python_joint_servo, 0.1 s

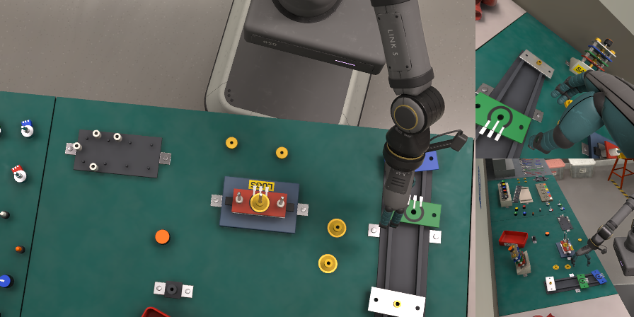R joints -65 10 -29 112 -31 29 67, 453 252 93, 3 14 -99, 100 -7 2, 60, tips 12 3 104, 18 75 105, 3 75 105. Torso joints 430. Base. Camera 703 50 1344, -20 -6 -98, -27 96 -1
arm.servo_j([-1.133, 0.171, -0.505, 1.951, -0.535, 0.510, 1.176])
arm.gripper.move(0.060)
arm.move_thumb(0.012, 0.003, 0.104)
arm.move_index(0.018, 0.075, 0.105)
arm.move_middle(0.003, 0.075, 0.105)
torso.move(0.430)
base.move(0.000, 0.000, 0.000)

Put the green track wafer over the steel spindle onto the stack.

arm.servo_j([-1.043, 0.258, -0.398, 1.956, -0.415, 0.350, 0.896])
